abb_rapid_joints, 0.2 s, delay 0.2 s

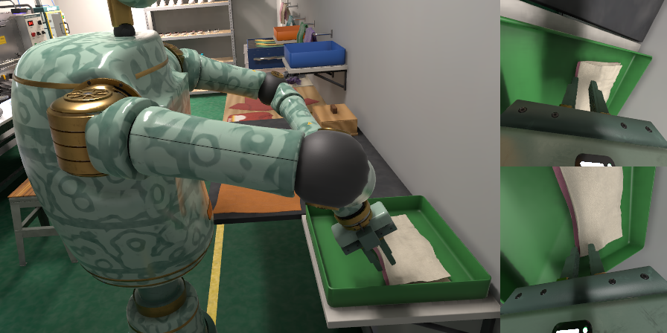R joints 90 22 -120 100 -153 70 -11, 503 -100 50, 48 -1 -88, 88 0 48, 18. L joints 74 25 -100 99 64 -84 20, 504 85 50, 48 -1 -87, 87 -1 48, 21. Torso joints 437. Base. Camera 253 -749 583, -1 91 -42, 100 -2 -7
T_ROB_R: MoveAbsJ [89.5,22.3,-120.4,100.0,-153.0,70.5,-10.7], vmax, fine, tool0;
T_ROB_R: g_MoveTo 18.2;
T_ROB_L: MoveAbsJ [73.8,25.5,-99.8,98.6,63.6,-83.9,19.9], vmax, fine, tool0;
T_ROB_L: g_MoveTo 21.2;
Set_torso [436.6];
Set_base [0.0,0.0,0.0];

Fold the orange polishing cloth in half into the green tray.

T_ROB_R: MoveAbsJ [93.7,25.1,-118.2,107.7,-138.8,74.4,-17.3], vmax, fine, tool0;
T_ROB_R: g_MoveTo 34.2;
T_ROB_L: MoveAbsJ [78.8,27.7,-99.9,106.7,81.6,-90.8,22.3], vmax, fine, tool0;
T_ROB_L: g_MoveTo 34.2;
